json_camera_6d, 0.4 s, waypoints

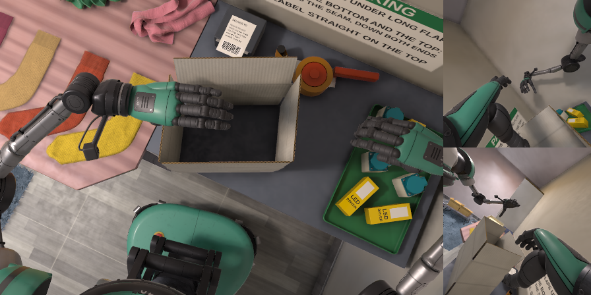R 291 3 793, -52 -12 84, -75 -41 -52, 70, tips 15 4 125, 21 89 125, 4 89 125, -12 90 121, -28 92 108. L -36 -47 765, 75 14 64, -64 -8 76, 96, tips 15 36 106, 21 -130 107, 4 -131 108, -13 -131 105, -31 -125 83. Base. Camera 1199, -1 -12 -99
{"right": {"position": [0.291, 0.003, 0.793], "rotation": [-0.405, 0.906, -0.122, -0.749, -0.405, -0.524], "gripper": 0.070, "thumb": [0.015, 0.004, 0.125], "index": [0.021, 0.089, 0.125], "middle": [0.004, 0.089, 0.125], "ring": [-0.012, 0.090, 0.121], "little": [-0.028, 0.092, 0.108]}, "left": {"position": [-0.036, -0.047, 0.765], "rotation": [-0.155, 0.987, -0.033, -0.640, -0.075, 0.764], "gripper": 0.096, "thumb": [0.015, 0.036, 0.106], "index": [0.021, -0.130, 0.107], "middle": [0.004, -0.131, 0.108], "ring": [-0.013, -0.131, 0.105], "little": [-0.031, -0.125, 0.083]}, "base": [0.000, 0.000, 0.000]}

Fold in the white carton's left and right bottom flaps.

{"right": {"position": [0.290, 0.003, 0.793], "rotation": [-0.405, 0.906, -0.121, -0.750, -0.405, -0.523], "gripper": 0.070, "thumb": [0.015, 0.005, 0.124], "index": [0.021, 0.089, 0.125], "middle": [0.004, 0.089, 0.125], "ring": [-0.012, 0.090, 0.121], "little": [-0.028, 0.092, 0.108]}, "left": {"position": [-0.037, -0.046, 0.765], "rotation": [-0.152, 0.988, -0.033, -0.640, -0.073, 0.765], "gripper": 0.096, "thumb": [0.015, 0.036, 0.106], "index": [0.021, -0.129, 0.107], "middle": [0.004, -0.130, 0.108], "ring": [-0.013, -0.131, 0.105], "little": [-0.030, -0.125, 0.083]}, "base": [0.024, -0.005, 0.158]}
